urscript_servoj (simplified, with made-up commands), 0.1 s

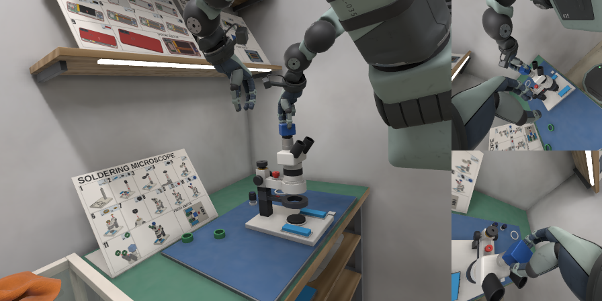R joints 156 -12 61 107 72 -36 57, 407 -23 342, 1 0 -100, 68 -73 1, 41, tips 13 12 105, 20 66 105, 5 66 106, -9 36 47. L joints 170 45 25 110 23 -61 -89, 396 200 414, 0 -1 -100, -8 100 -1, 30, tips 12 -18 105, 20 -60 105, 5 -61 105, -9 -34 55. Torso joints 782. Base. Camera 41 677 420, 65 -74 -18, -76 -65 -11
right: servoj([2.7194, -0.2149, 1.0602, 1.8746, 1.2503, -0.6234, 0.9889])
right: rq_move(124)
right: set_thumb([0.013, 0.012, 0.105])
right: set_index([0.020, 0.066, 0.105])
right: set_middle([0.005, 0.066, 0.106])
right: set_ring([-0.009, 0.036, 0.047])
left: servoj([2.9691, 0.7872, 0.4345, 1.9255, 0.4014, -1.0634, -1.5554])
left: rq_move(160)
left: set_thumb([0.012, -0.018, 0.105])
left: set_index([0.020, -0.060, 0.105])
left: set_middle([0.005, -0.061, 0.105])
left: set_ring([-0.009, -0.034, 0.055])
set_torso([0.782])
set_base([0.000, 0.000, 0.0000])

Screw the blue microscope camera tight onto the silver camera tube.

right: servoj([2.7262, -0.1842, 1.0683, 1.9183, 1.2208, -0.5749, 0.9594])
right: rq_move(90)
right: set_thumb([0.013, 0.006, 0.105])
right: set_index([0.020, 0.073, 0.105])
right: set_middle([0.005, 0.073, 0.106])
right: set_ring([-0.009, 0.035, 0.049])
left: servoj([2.9682, 0.7864, 0.4354, 1.9252, 0.4011, -1.0631, -1.5545])
set_base([0.000, 0.000, -0.0002])
